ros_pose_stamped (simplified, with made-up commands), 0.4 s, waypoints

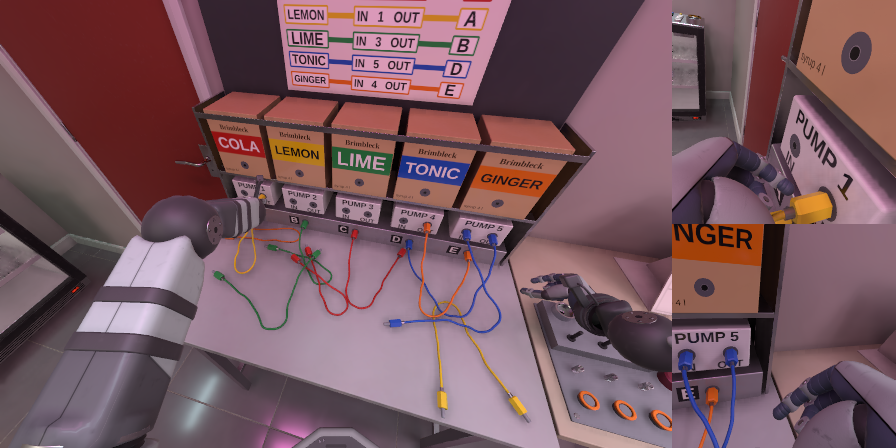R 409 -414 191, 52 37 -77, 57 -82 -1, 17, tips 13 19 105, 13 59 105, 6 36 62, -8 34 56. L 761 255 132, 79 -30 -54, -24 -96 17, 18, tips 13 -17 104, 13 -60 105, 5 -37 61, -9 -34 58. Base. Head 0 45. Camera 136 -3 650, 71 0 -71, 0 -100 0
right_pose: {position: {x: 0.4087, y: -0.4143, z: 0.1908}, orientation: {x: -0.897, y: -0.281, z: -0.323, w: 0.105}}
right_gripper: {position: 0.0167}
right_thumb: {thumb_x: 0.0127, thumb_y: 0.0186, thumb_z: 0.1046}
right_index: {index_x: 0.0132, index_y: 0.0595, index_z: 0.1051}
right_middle: {middle_x: 0.0056, middle_y: 0.0365, middle_z: 0.0623}
right_ring: {ring_x: -0.0082, ring_y: 0.0336, ring_z: 0.0558}
left_pose: {position: {x: 0.7605, y: 0.2553, z: 0.1317}, orientation: {x: 0.874, y: -0.069, z: 0.462, w: 0.133}}
left_gripper: {position: 0.0183}
left_thumb: {thumb_x: 0.0127, thumb_y: -0.0174, thumb_z: 0.1044}
left_index: {index_x: 0.0128, index_y: -0.0601, index_z: 0.1049}
left_middle: {middle_x: 0.0054, middle_y: -0.0365, middle_z: 0.0605}
left_ring: {ring_x: -0.0089, ring_y: -0.0337, ring_z: 0.0579}
base: {forward: 0.0000, left: 0.0000, turn_left: 0.000}
head: {pan: 0.001, tilt: 0.785}

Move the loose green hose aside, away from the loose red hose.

right_pose: {position: {x: 0.4084, y: -0.4141, z: 0.1912}, orientation: {x: -0.897, y: -0.281, z: -0.324, w: 0.105}}
right_thumb: {thumb_x: 0.0126, thumb_y: 0.0188, thumb_z: 0.1046}
right_index: {index_x: 0.0131, index_y: 0.0593, index_z: 0.1051}
right_middle: {middle_x: 0.0056, middle_y: 0.0362, middle_z: 0.0618}
right_ring: {ring_x: -0.0082, ring_y: 0.0336, ring_z: 0.0557}
left_pose: {position: {x: 0.6286, y: 0.2852, z: 0.1581}, orientation: {x: 0.898, y: -0.075, z: 0.416, w: 0.126}}
left_gripper: {position: 0.0172}
left_thumb: {thumb_x: 0.0128, thumb_y: -0.0189, thumb_z: 0.1040}
left_middle: {middle_x: 0.0054, middle_y: -0.0365, middle_z: 0.0625}
left_ring: {ring_x: -0.0079, ring_y: -0.0338, ring_z: 0.0551}
base: {forward: -0.0003, left: 0.0001, turn_left: 0.001}
